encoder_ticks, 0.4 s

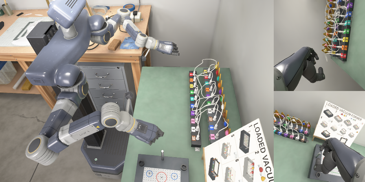R joints 91 87 -69 110 88 -72 34, 442 -352 258, 5 26 -97, 98 -17 0, 17, tips 17 25 107, 17 69 108, 6 44 75, -10 40 66, -22 39 60. L joints 71 81 -101 124 10 -57 32, 522 266 194, 57 47 -67, -78 57 -27, 17, tips 17 -25 107, 17 -69 107, 6 -44 74, -10 -40 66, -21 -39 60. Torso joints 553. Base. Camera 536 -780 1032, -19 64 -74, 98 16 -11
3081,3036,1264,3294,3045,1231,2433,17,17,25,107,17,69,108,6,44,75,-10,40,66,-22,39,60,2859,2967,901,3456,2165,1400,2409,17,17,-25,107,17,-69,107,6,-44,74,-10,-40,66,-21,-39,60,553,0,0,2048

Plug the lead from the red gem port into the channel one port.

3082,3035,1263,3296,3043,1232,2433,17,17,25,107,16,69,108,7,43,74,-10,40,65,-21,39,60,2944,3005,1097,3440,2571,1335,2431,17,17,-25,107,17,-69,107,6,-44,74,-10,-40,66,-21,-39,60,553,0,0,2048
